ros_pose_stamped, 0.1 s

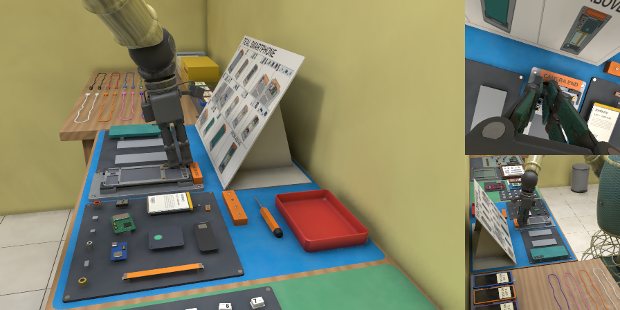R 713 85 41, 18 -1 -98, -7 -100 0, 11. Camera 603 -649 359, 28 88 -39, 96 -29 2
pose: {position: {x: 0.7131, y: 0.0851, z: 0.0412}, orientation: {x: 0.995, y: -0.033, z: 0.093, w: 0.002}}
gripper: {position: 0.0112}

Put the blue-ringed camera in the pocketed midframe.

pose: {position: {x: 0.7131, y: 0.0848, z: 0.0399}, orientation: {x: 0.995, y: -0.033, z: 0.093, w: 0.002}}
gripper: {position: 0.0265}
